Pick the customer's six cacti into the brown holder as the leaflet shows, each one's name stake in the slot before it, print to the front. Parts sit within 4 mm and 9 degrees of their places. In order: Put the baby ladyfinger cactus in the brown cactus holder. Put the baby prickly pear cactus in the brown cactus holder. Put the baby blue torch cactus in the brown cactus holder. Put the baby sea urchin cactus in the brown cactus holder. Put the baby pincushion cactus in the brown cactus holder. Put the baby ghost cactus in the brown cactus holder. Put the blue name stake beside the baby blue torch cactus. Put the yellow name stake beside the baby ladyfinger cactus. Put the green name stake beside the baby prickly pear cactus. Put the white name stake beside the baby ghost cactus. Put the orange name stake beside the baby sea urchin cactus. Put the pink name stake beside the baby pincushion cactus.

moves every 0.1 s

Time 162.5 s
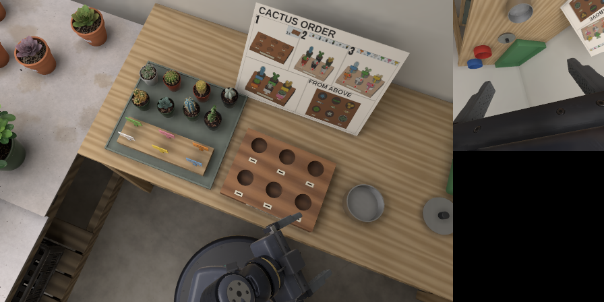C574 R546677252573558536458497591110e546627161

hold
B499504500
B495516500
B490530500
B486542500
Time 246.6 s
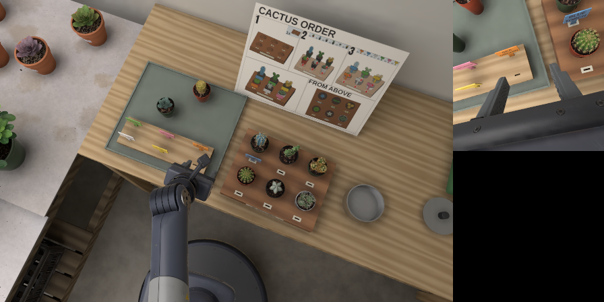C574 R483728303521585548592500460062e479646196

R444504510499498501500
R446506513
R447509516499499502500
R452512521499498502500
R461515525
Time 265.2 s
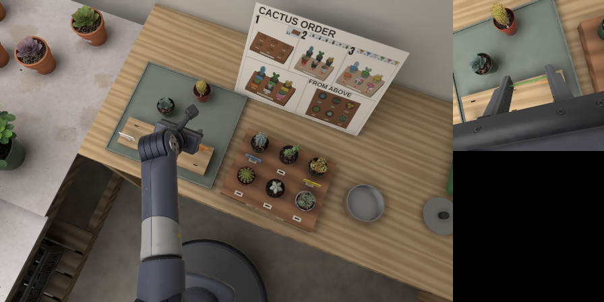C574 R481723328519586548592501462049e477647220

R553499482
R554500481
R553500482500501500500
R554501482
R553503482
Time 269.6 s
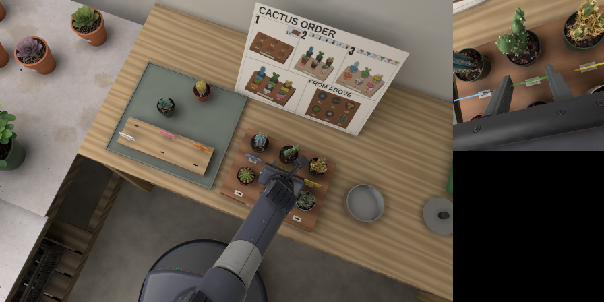C574 R544746306522585549591501459049e492648220

R500505500
R500504499
R500504499
R501503500
hold
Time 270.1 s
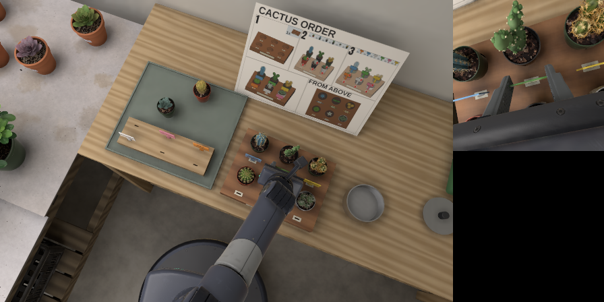C574 R544748306521585549591501459049e493649221

R500500499
R500500499
hold
hold
R500500500500500500513
hold
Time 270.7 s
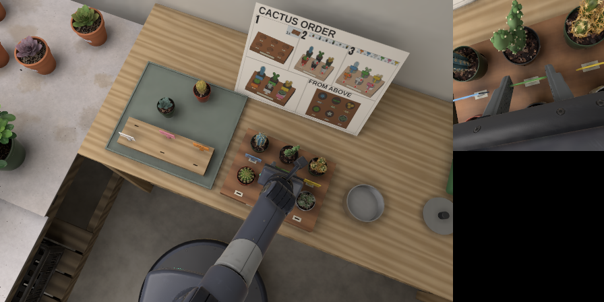C574 R544748306521585549591501459054e493649221

hold
hold
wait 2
R499492497
R497483495
R490470492
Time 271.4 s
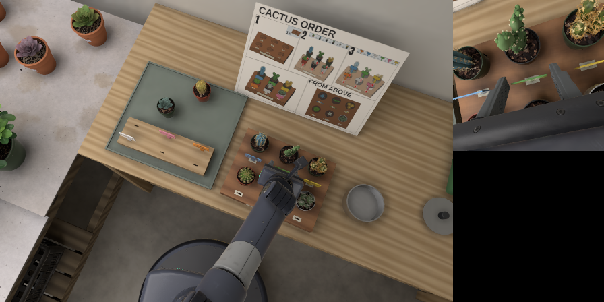C574 R544745305522584549591501459062e491648219

R482461491
R472457492
R463462494
R455471497500499500500
R449480500
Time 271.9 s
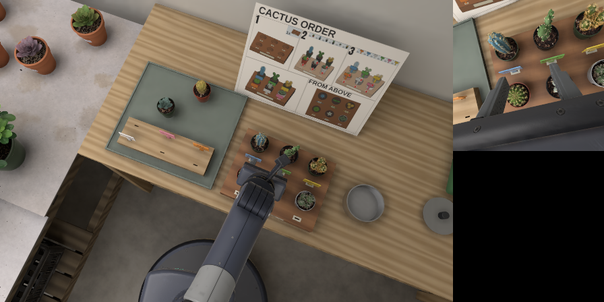C574 R527725302522584549591500459062e479646202

R446488503
R446493505499499501500
R445498506
R444502507
R444505508500499501500
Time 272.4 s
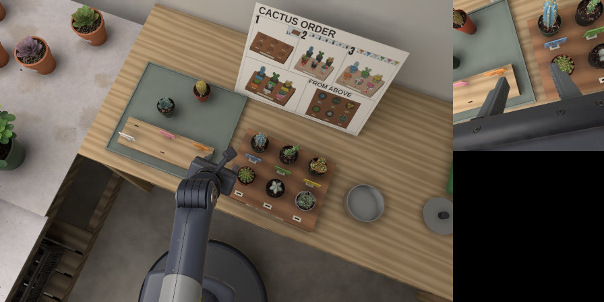C574 R498722305522585549591499460062e478646196

R444508509
R445510510
R445511510499499501500
R446510510
R446511511500499501500
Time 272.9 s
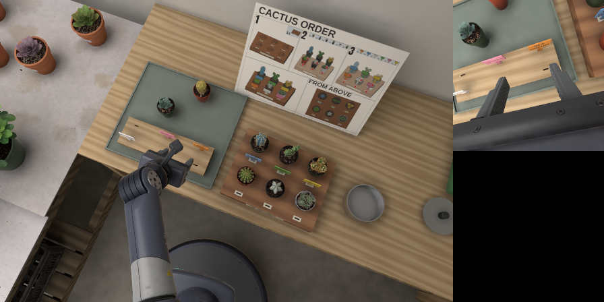C574 R468726311522585548592499460062e477646206

R447511512500498501500
R447511513
R448511514
R449512516
R453512519500499501500
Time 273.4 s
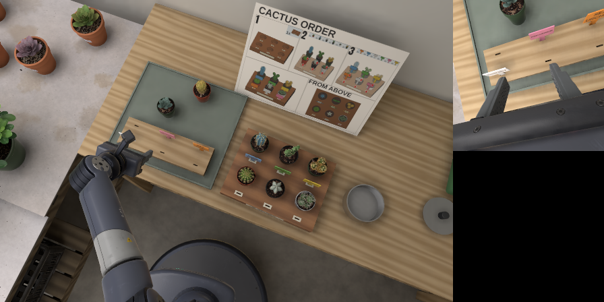C574 R442732318521585549592499462062e466649223

R459512522
R476509520
R490506516
R499503509
hold
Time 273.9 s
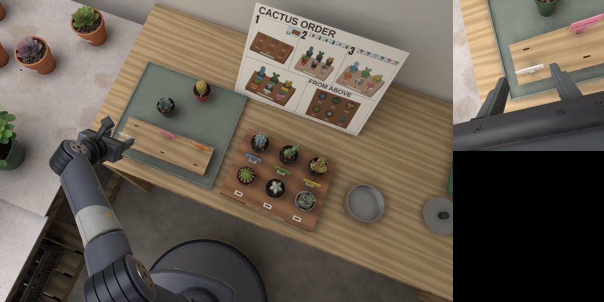C574 R427737328520585548593500462062e458654234

hold
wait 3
R502498499
hold
hold
hold
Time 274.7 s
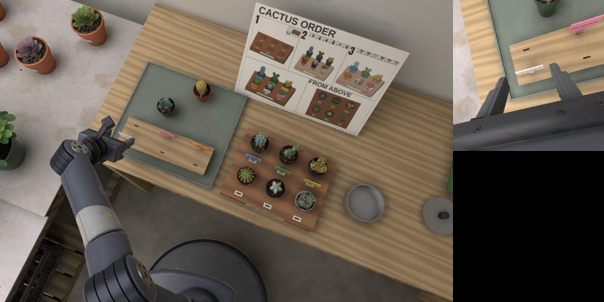C574 R428737328520585549593500462062e458654234

R502504503
R504509506499500501500
R505518510
R505524510
R504522507
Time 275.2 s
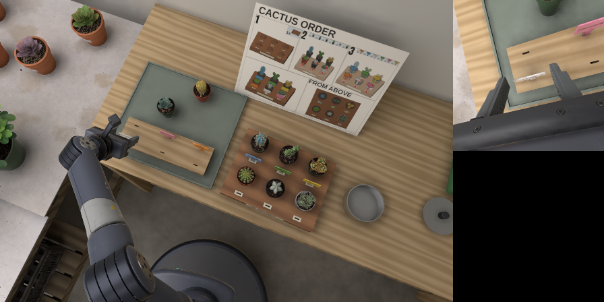C574 R429744332519586548593500462062e457656239

R502515503
hold
R501501499
R501499499
hold
R501499500500500500493
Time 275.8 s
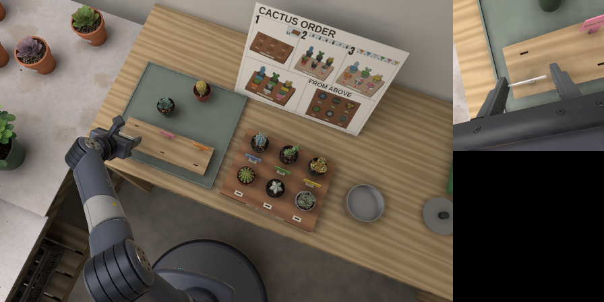C574 R430749333519586548593500462062e456658240

hold
R501499499
R501499499500500500493
hold
R501499499500500500493
